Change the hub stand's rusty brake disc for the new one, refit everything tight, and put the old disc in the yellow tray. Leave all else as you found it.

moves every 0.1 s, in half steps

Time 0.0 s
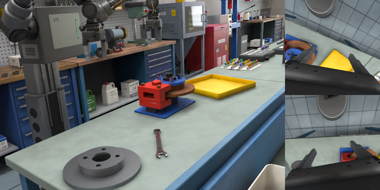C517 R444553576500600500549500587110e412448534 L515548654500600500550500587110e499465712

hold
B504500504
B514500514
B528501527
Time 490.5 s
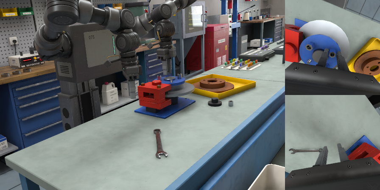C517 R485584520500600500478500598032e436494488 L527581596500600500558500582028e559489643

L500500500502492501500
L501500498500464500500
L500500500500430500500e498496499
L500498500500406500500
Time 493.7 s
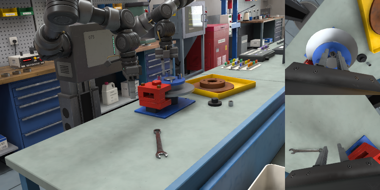C517 R485584519500600500478500598032e436494488 L527581595500600500600500491019e558487642

hold
L499500502
hold
L499500502500500500492
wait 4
L499500502500536500500
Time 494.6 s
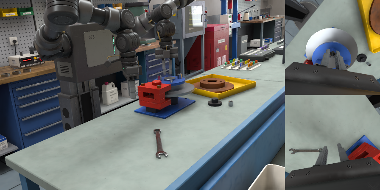C517 R485584519500600500478500598032e436494488 L527581595500600500600500491018e558487642

L499500502500574500500
L499500502500596500500
L499500502500606500500e498498499
L500500500500610500500
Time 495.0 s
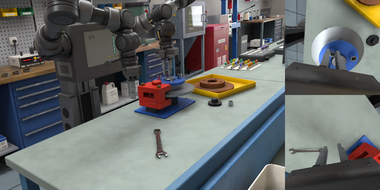C517 R485584519500600500478500598032e436494488 L527581595500600500573500432018e559487642

L500500500500612500500
L500500500500610500500e500500500
L500500500500610500500
L500500500500612500500
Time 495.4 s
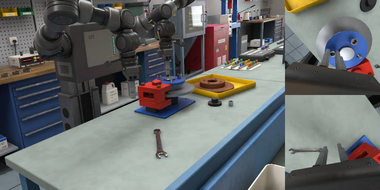C517 R485584520500600500478500598032e436494488 L527581595500600500499500400018e559488642

L500500500500612500500e499498502
L500500500500610500500
L500500500500610500500
L501500498500612500500e502500501
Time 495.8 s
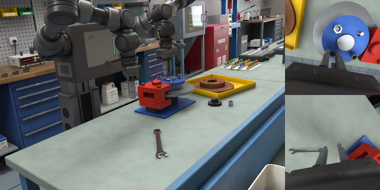C517 R485584520500600500478500598032e436494488 L527581596500600500425500433018e559488642

L500500497500612500500
L500500497500610500500
L500500497499610502500e502500501
L498500499499612502500
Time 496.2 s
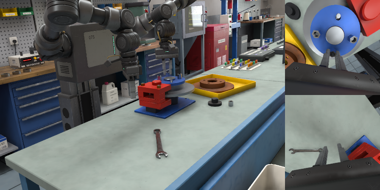C517 R485584520500600500478500598032e436494488 L527581596500600500400500510018e559488642

L498500499500614500500
L498500499500610500500e500500500
L498500499499610502500
L497500498500612500500
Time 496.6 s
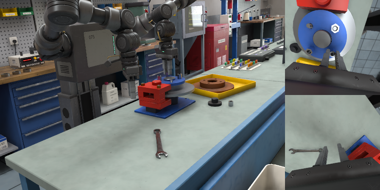C517 R485584520500600500478500598032e436494488 L527581595500600500441500581018e559488642

L497500498500612500500e498500499
L498500499499610502500
L497500500500608500500
L497500500500600500500e500498500
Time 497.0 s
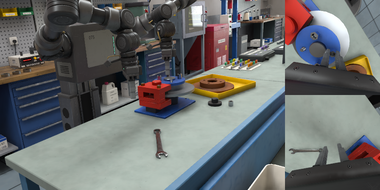C517 R485584519500600500478500598032e436494488 L527581595501600500520500598018e559489642

L497500500502586501510
L497500500502552501500
hold
hold
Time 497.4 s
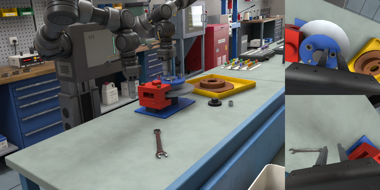C517 R485584519500600500478500598032e436494488 L527581595500600500558500582028e559489642

L500500500500494500500
L500500500500464500500
L500498500500430500500
L500498500500406500500e499496502
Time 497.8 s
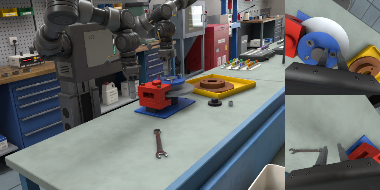C517 R485584519500600500478500598032e436494488 L527581595500600500534500594028e559489642

L500500500500394500500
L500500500500388500500
L500500500500388500500e499496502
L500500500500390500500
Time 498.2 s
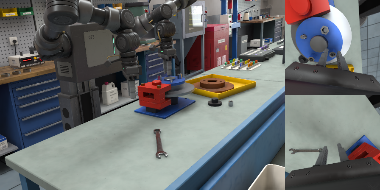C517 R485584519500600500478500598032e436494488 L527581595500600500455500589028e559489642

L499500502500390500500
L499500502500388500500e499498502
L500500500500388500500
L500500500500390500500
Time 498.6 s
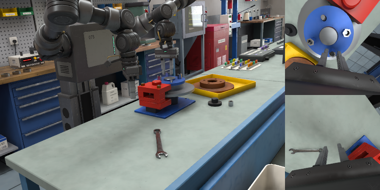C517 R485584520500600500478500598032e436494488 L527581595500600500404500527028e559488643

L500500500500388500500e498498499
L500500500501388498500
L500498500500390500500
L498500499500388500500e499498502
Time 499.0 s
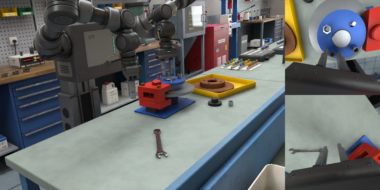C517 R485584519500600500478500598032e436494488 L527581595500600500415500447028e559488642

L500500500500388500500
L499500502500390500500
L499500502500390500500e500498500
L500500500500390500500
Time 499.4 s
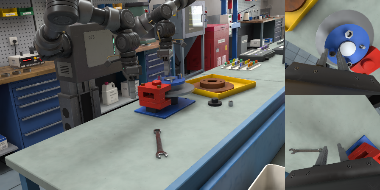C517 R485584519500600500478500598032e436494488 L527581595500600500482500402028e559488643

L500498500500388500500
L500500500500388500500e497496500
L500500500502388501500
L500500500500388500500
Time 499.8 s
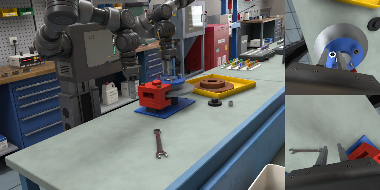C517 R485584519500600500478500598032e436494488 L527581595500600500561500421028e558487642

L500500500500390500500e500498500
L500500500500400500500
L500498500500414500500
L499500502500448500500
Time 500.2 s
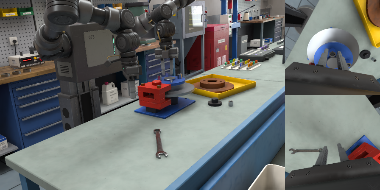C517 R485584519500600500478500598032e436494488 L527581595500600500599500484028e559487642

hold
L500500500
L500500500500500500482
hold
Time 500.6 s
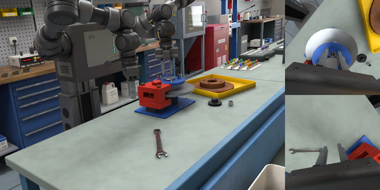C517 R485584519500600500478500598032e436494488 L527581595500600500600500491028e559488642

hold
hold
hold
L498500499500500500492
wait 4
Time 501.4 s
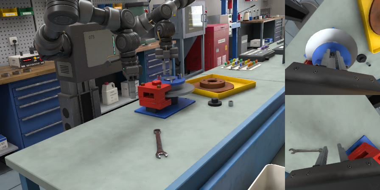C517 R485584520500600500478500598032e436494488 L527581595500600500600500491018e559488642

L498500499500536500500
L498500499500574500500e500496503
L498500499500596500500
L498500499500608500500
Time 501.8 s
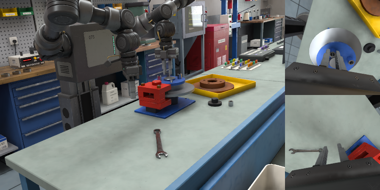C517 R485584520500600500478500598032e436494488 L527581595500600500586500448018e558487642

L498500499500610500500e502500501
L498500499500612500500
L498500499500610500500
L498500499500614500500e500500500
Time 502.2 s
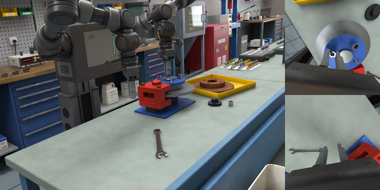C517 R485584520500600500478500598032e436494488 L527581595500600500520500402018e559488642

L498500499500612500500
L498500499500610500500
L498500499500612500500e500500500
L498500499500612500500
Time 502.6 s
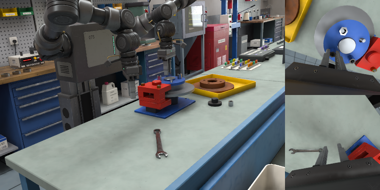C517 R485584520500600500478500598032e436494488 L527581595500600500441500419018e559488642

L498500499500612500500
L498500499500610500500e500500500
L498500499500612500500
L498500499500612500500
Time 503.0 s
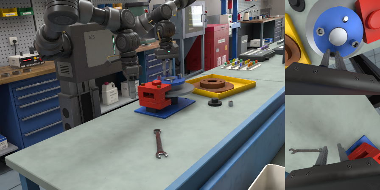C517 R485584520500600500478500598032e436494488 L527581595500600500400500491018e559488642

L498500499500610500500e500498500
L500500500500610500500
L500500500500612500500
L500500500500612500500e500500500
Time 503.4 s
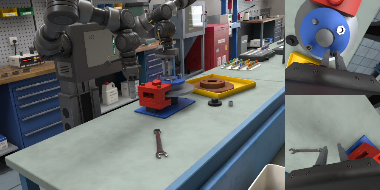C517 R485584519500600500478500598032e436494488 L527581595500600500426500567018e559489642

L500500500500610500500
L500500500500612500500
L500500500500612500500e500500500
L500500500500610500500
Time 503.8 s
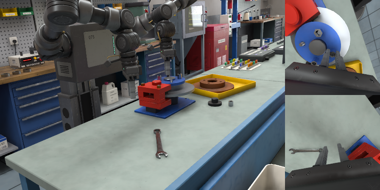C517 R485584519500600500478500598032e436494488 L527581595500600500500500600018e559489642

L498500499500602500500
L498500499500586500510
L498500499500550500500
L498498499500518500500
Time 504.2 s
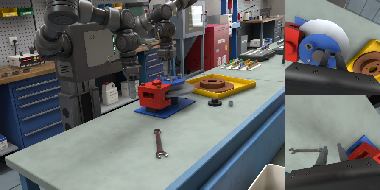C517 R485584520500600500478500598032e436494488 L527581595500600500556500583028e560489642

hold
L500500500500494500500
L502500501500464500500e498494503
L502500501500430500500
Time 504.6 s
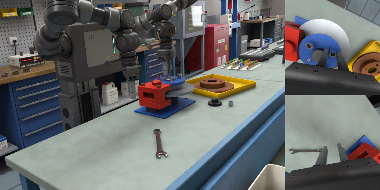C517 R485584519500600500478500598032e436494488 L527581595500600500548500588028e559489642

L500500500500408500500
L499500502500394500500e500498500
L499500502500390500500
L500500500500388500500
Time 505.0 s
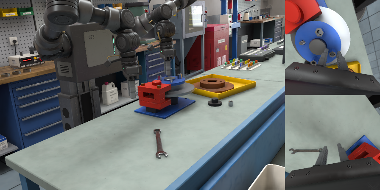C517 R485584519500600500478500598032e436494488 L527581595500600500475500597028e559489642

L500500500500390500500e499498502
L500500500500388500500
L500500500500388500500
L500500500500390500500e497496500
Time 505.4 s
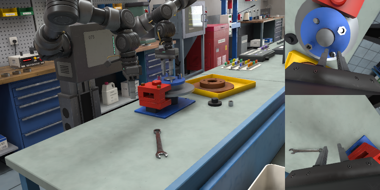C517 R485584519500600500478500598032e436494488 L527581595500600500411500546028e559489642

L500500500500388500500
L500498500500388500500
L497498500500390500500
L499500502500390500500e497496498
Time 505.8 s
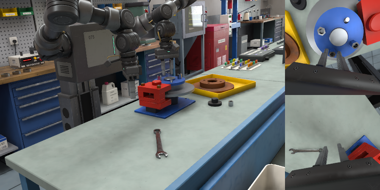C517 R485584519500600500478500598032e436494488 L527581595500600500406500466028e559489642

L500500500500388500500
L500500500500388500500
L500500500500388500500e499498502
L500500500500388500500
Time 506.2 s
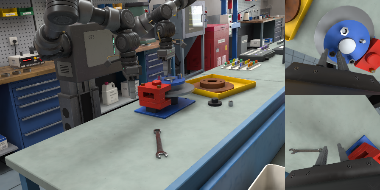C517 R485584519500600500478500598032e436494488 L527581595500600500463500407028e559488643

L500500500500390500500
L500500500502388501500e497496498
L500500500502388501500
L498500499500388500500
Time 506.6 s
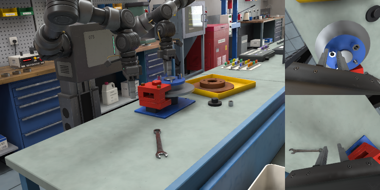C517 R485584519500600500478500598032e436494488 L527581595500600500543500410028e559488642

L499500502500388500500
L500500500500392500500e497496500
L500500500500400500500
L500498500500414500500
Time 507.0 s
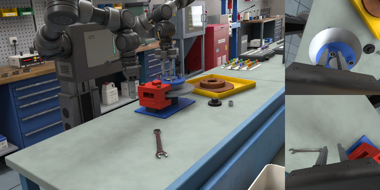C517 R485584520500600500478500598032e436494488 L527581595500600500595500468028e558488642

L499498502500448500500
L500500500500482500500
hold
L500500500500500500482
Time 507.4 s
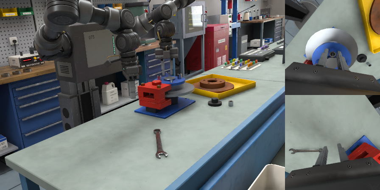C517 R485584520500600500478500598032e436494488 L527581595500600500600500491028e559488642

hold
hold
hold
hold
L499500502500500500492
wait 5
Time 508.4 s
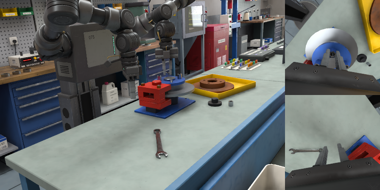C517 R485584519500600500478500598032e436494488 L527581595500600500600500491018e559488642

L500500500502536501500
L500500500502574501500e498498499
L500500500500596500500
L500500500500606500500
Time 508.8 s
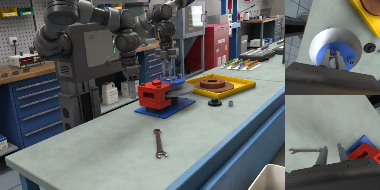C517 R485584520500600500478500598032e436494488 L527581595500600500586500448018e559488642

L500500500500610500500e500500500
L500500500500612500500
L500500500500612500500
L500500500500612500500e500500500
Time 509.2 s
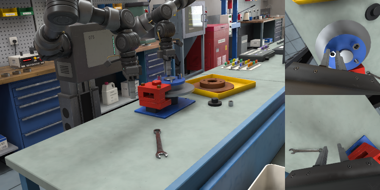C517 R485584520500600500478500598032e436494488 L527581595500600500520500402018e559488642

L500500500500612500500
L500500500500612500500
L500500500500610500500e500498500
L500500500500610500500
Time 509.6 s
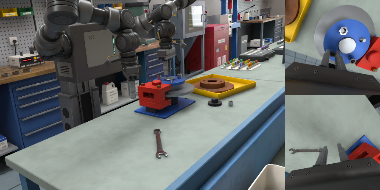C517 R485584520500600500478500598032e436494488 L527581595500600500441500420018e559488642

L498500499500612500500
L498500499500612500500e502498501
L498500499500612500500
L498500499500612500500
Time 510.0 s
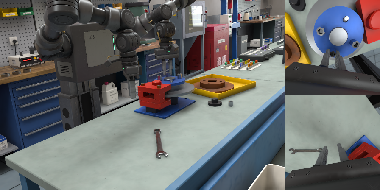C517 R485584520500600500478500598032e436494488 L527582595500600500401500490018e559488642

L498500499499612502500e502502504
L498500499500612500500
L498500499500610500500
L498500499500612500500e500500500
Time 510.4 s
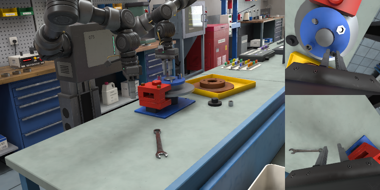C517 R485584520500600500478500598032e436494488 L527582595500600500426500567018e559489642

L498500499500610500500
L498500499500612500500
L498500499500612500500e500500500
L498500499500608500500
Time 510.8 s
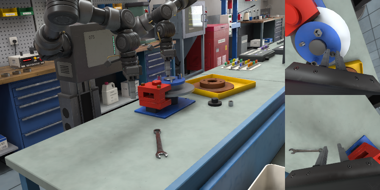C517 R485584520500600500478500598032e436494488 L527582595500600500500500600018e559489642

L498500499500600500500
L497500500500586500510
L497500500500552500500
hold
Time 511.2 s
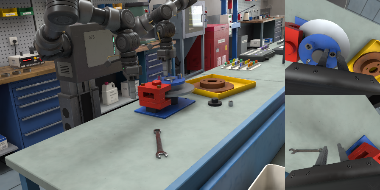C517 R485584519500600500478500598032e436494488 L527582595500600500557500582028e560490642

hold
L500500500500494500500e497494500
L500500500500464500500e496494499
L500498500500430500500
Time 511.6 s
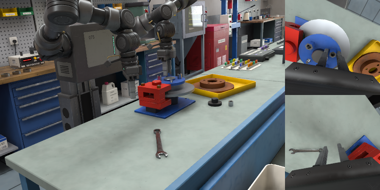C517 R485584520500600500478500598032e436494488 L527582595500600500549500587028e559489642

L500500500500406500500
L502500501500392500500e500498500
L502500501500388500500
L500500500500388500500
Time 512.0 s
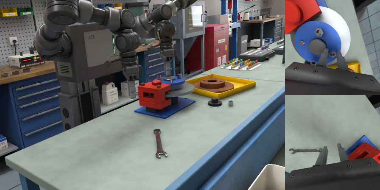C517 R485584519500600500478500598032e436494488 L527582595500600500475500597028e559489642

L498500499500388500500e498498499
L500500500500388500500
L500500500500388500500e499496502
L500500500500390500500
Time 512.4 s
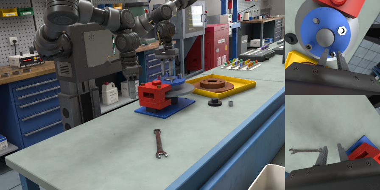C517 R485584519500600500478500598032e436494488 L527582595500600500411500546028e559489642

L500498500500390500500
L499498502500388500500e499496502
L499500502500388500500
L500500500500390500500
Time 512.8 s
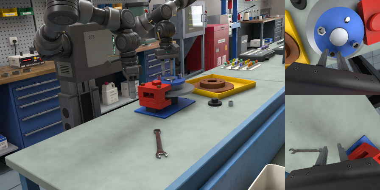C517 R485584519500600500478500598032e436494488 L527582595500600500406500465028e559488642

L500500500500390500500e499498502
L500500500500388500500
L500500500500388500500
L498500499500388500500e498496499
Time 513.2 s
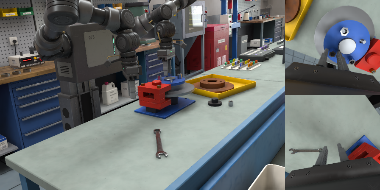C517 R485584519500600500478500598032e436494488 L527582595500600500462500407028e559489642

L500500500500388500500
L500500500500390500500
L499500502500388500500e498498499
L500500500500388500500
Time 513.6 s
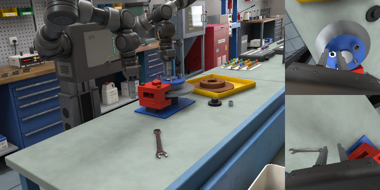C517 R485584519500600500478500598032e436494488 L527582595500600500543500410028e559488642

L500500500500388500500
L500500500500392500500e498498499
L500500500500400500500
L500498500500414500500
